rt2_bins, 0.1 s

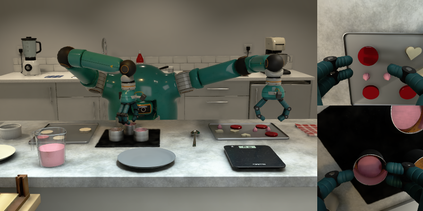R 473 -25 52, 0 1 -100, 91 -42 0, 48, tips 0 -34 132, 12 31 131, -12 32 132. L 517 566 73, 1 0 -100, -2 -100 0, 54, tips 0 36 133, 12 -35 134, -12 -35 134. Base. Camera 2003 127 448, -98 -2 -21, -2 100 -1

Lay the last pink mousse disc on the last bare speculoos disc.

0 128 127 131 128 128 128 151 128 129 126 128 130 130 128 129 130 128 128 128 128 128 128 146 128 128 128 128 128 128 128 128 128 128 128 128
